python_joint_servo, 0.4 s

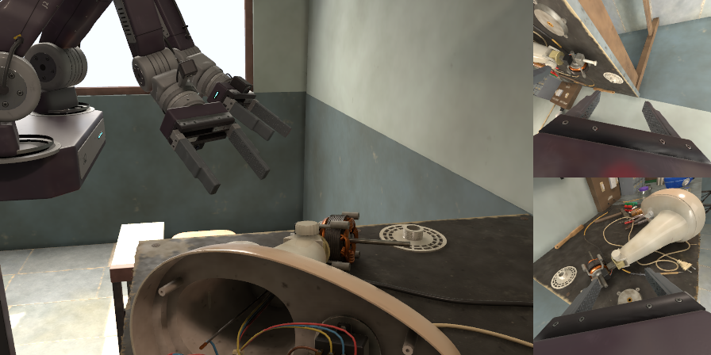R joints -16 24 141 -98 51 -19, 418 -295 141, 47 -66 -58, -82 -58 0, 96. L joints -21 30 126 -24 -36 21, 526 -57 160, 68 -52 -51, 53 84 -14, 90. Torso joints 662. Camera 331 -1040 374, 17 94 -30, 98 -18 0
right.servo_j([-0.275, 0.411, 2.463, -1.710, 0.885, -0.330])
right.gripper.move(0.096)
left.servo_j([-0.361, 0.525, 2.193, -0.426, -0.636, 0.360])
left.gripper.move(0.090)
torso.move(0.662)

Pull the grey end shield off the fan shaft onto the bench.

finish()
